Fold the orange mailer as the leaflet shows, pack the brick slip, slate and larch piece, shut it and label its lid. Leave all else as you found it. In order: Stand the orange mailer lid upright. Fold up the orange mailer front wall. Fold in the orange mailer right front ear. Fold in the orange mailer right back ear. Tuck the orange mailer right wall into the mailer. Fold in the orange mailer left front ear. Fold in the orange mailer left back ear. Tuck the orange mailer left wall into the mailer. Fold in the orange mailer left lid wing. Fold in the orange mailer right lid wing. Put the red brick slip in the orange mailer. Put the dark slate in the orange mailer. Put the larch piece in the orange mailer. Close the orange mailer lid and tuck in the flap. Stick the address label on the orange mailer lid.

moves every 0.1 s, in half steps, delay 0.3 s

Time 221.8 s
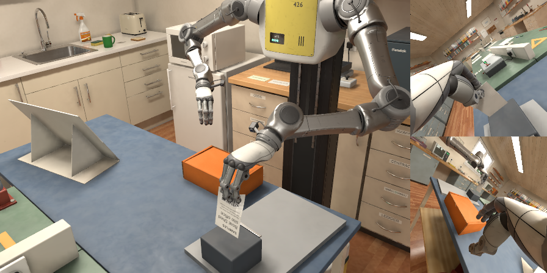C527 R494655590500591460500460409066t512509634i525592635m506592635r488593631e478592714 L506633432470592473569540560000t518453632i522442635m507443635r489451629e623606488

L495502590500498500500t498476488m499510494
L494504612502496500500t498477488i498521490e499540530
L493504616t497477488e495538532
L493506616500498498500t497477489e489540533
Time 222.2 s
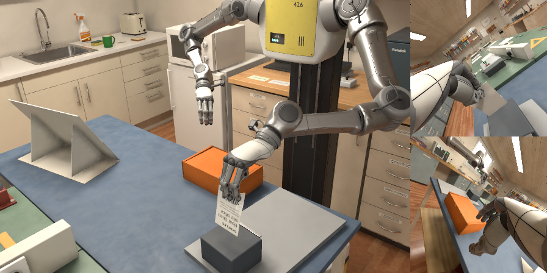C527 R494655590500591460500460409066t512509634i525592635m506592635r488593631e478592714 L506633439470592473569540560000t518453632i522442635m507443635r489450629e624610491

L494506612500498498500t497476488i496519490e484540536
L494504614502498498500t497476488i496518491e477538539
L494504614502496498500t497476488e475538541
L494504614t497476488e471538544
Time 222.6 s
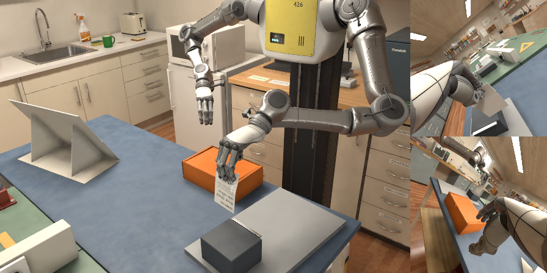C527 R494655590500591460500460409066t512509634i525592635m506592635r488593631e478592714 L505634463471592473568540561000t518453632i525443635m506443635r489450629e623618498

L494506614t497476489e466538545
L494504614502498498500t497476488i497519490e464536549
L494504614502496498500t497476488e459534552
L493504616t496476488e458532556
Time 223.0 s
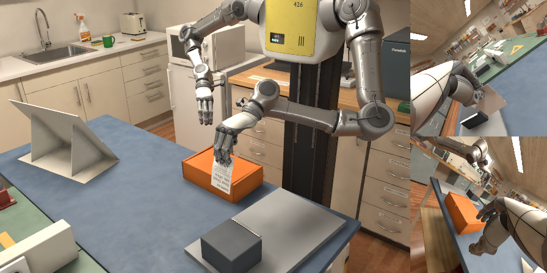C527 R494655590500591460500460409066t512509634i525592635m506592635r488593631e478592714 L503635487472592473567539563000t518453632i524443635m506443634r489451629e618626508

L495506617500498498500t496477489e458532558
L496504615500498498500t496477489e456528562
L495504607t496477489e458524560
L497502566502498498500t496477489e471514540
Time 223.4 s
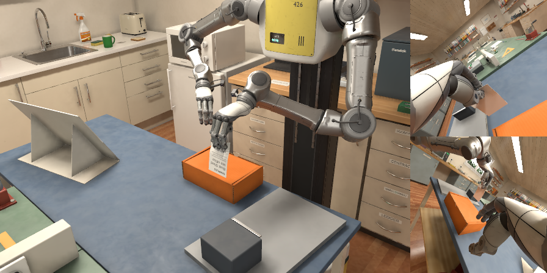C527 R494655590500591460500460409066t512509634i525592635m506592635r488593631e478592714 L501637511473592473566538565000t518453632i524443635m506443634r489451629e610633519

L500500524t495477489
Lt495477489
Lt495477489
Lt495477489
